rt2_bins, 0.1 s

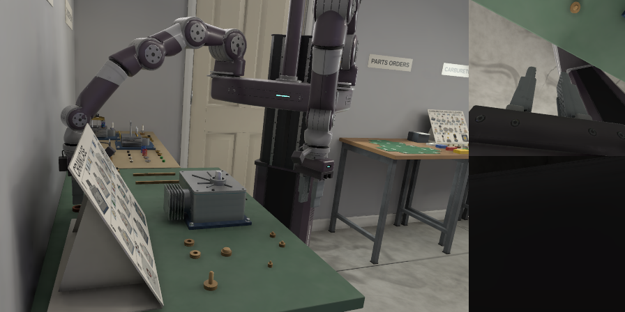R 530 -364 44, -1 0 -100, -58 -81 0, 57. L 245 218 101, 0 0 -100, -39 -92 0, 32. Base. Camera 1172 485 426, -85 -47 -23, -50 86 8

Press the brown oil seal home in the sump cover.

0 128 128 128 128 128 128 100 128 128 128 128 128 128 167 128 128 128
